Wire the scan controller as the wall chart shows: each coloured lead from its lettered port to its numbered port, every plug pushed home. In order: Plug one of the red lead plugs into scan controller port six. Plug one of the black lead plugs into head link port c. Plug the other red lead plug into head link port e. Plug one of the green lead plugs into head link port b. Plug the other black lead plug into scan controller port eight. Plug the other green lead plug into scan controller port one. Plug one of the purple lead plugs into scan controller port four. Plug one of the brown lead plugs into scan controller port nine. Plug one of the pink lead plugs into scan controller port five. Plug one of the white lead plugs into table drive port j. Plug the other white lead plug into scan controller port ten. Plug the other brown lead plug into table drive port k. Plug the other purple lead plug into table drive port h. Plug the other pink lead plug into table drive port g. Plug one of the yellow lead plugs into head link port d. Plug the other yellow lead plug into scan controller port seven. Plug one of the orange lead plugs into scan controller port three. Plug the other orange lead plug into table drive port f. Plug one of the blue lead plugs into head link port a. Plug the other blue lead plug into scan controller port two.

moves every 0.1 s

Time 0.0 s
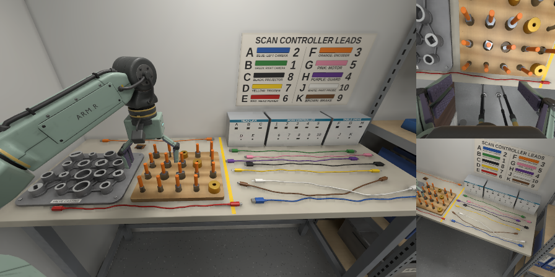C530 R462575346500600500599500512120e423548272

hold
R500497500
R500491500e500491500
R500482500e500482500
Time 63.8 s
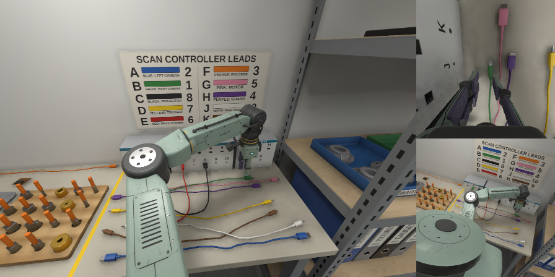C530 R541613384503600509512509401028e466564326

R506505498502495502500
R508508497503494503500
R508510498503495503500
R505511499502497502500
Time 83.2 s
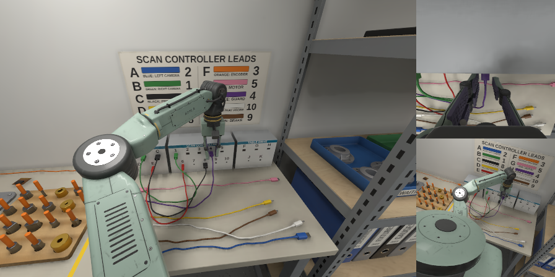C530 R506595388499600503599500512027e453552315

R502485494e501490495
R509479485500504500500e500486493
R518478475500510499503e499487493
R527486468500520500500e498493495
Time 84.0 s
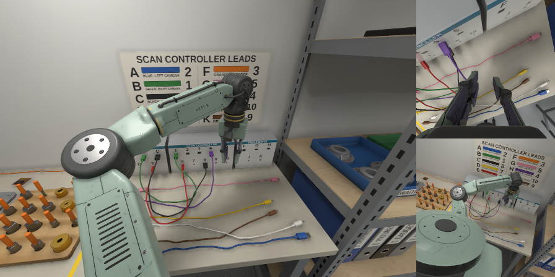C530 R524587367501600504592500462030e453548313

R536502465499533499500e508507509
R536502465499533499500e511506510
R535503465499532500500e513506511
R536506464500533500500e516507513
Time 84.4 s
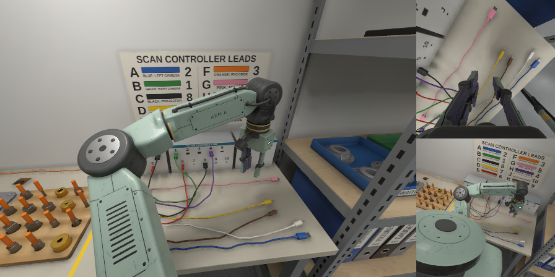C530 R538587354503600503569500427030e458550317

R535511466500531500500e518509514
R531527471499520500500e515513514
R525542478499508499500e511517512
R514543489e504517508
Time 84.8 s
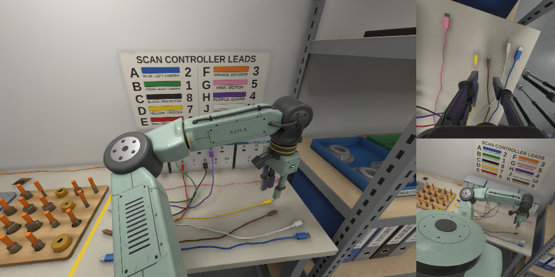C530 R551596341503600501538500408030e464555322

R506536496
R501520500
R500508500500500500500
hold
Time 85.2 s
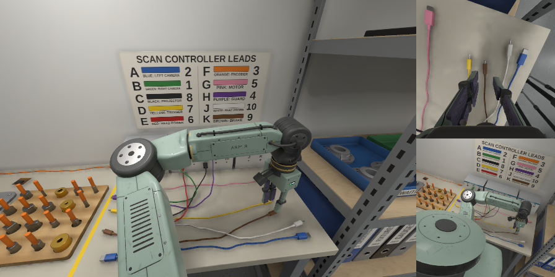C530 R554608339504600501538500407030e464559324

hold
hold
R499508500500500500494
R498517501
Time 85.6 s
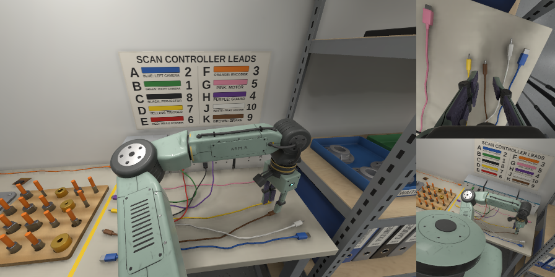C530 R554610339503600501538500407028e464560324

R498523501500501500500
R498522501
R499519500e498507501
R500514500e500505501
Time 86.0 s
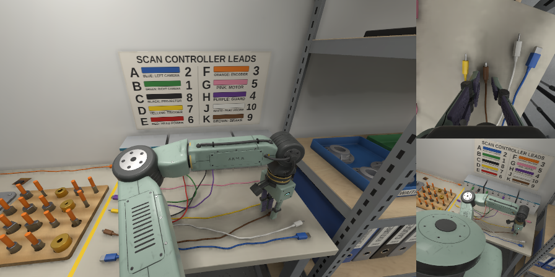C530 R554619339503600501537500407024e462565325

R500508500e500501500
R500503500
hold
R500500500500500500476
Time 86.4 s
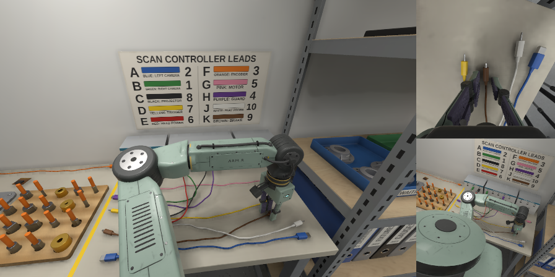C530 R553620339503600501537500407024e462565325

hold
hold
hold
hold
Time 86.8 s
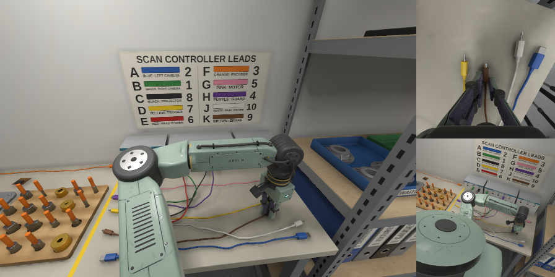C530 R553621339503600501537500407012e462565325

hold
hold
hold
hold
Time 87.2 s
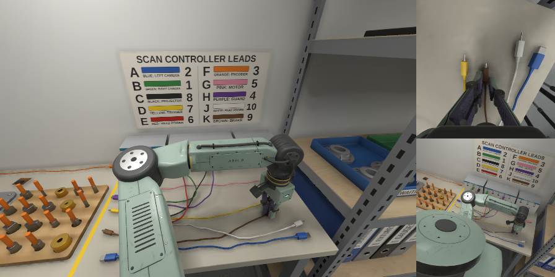C530 R554621339503600501537500407011e462565325

hold
R500492500
R499482500500498500500
R495471503502491501500
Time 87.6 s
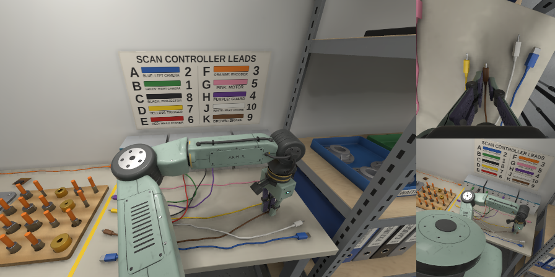C530 R553615339503600502539500408011e462564324

R490465508503481502500
R480469518504474503500e494472487
R471476527505469504500e491473485
R466482531505468505500e492477486
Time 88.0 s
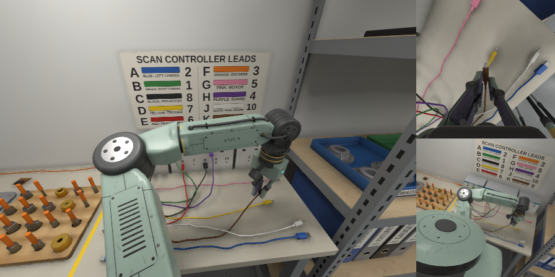C530 R545604346498600508568507427011e460553319

R465483532505468506500e496479488
R466483533504468507500e501480490
R466483534503467507500e505482493
R466483534503467507500e508485496
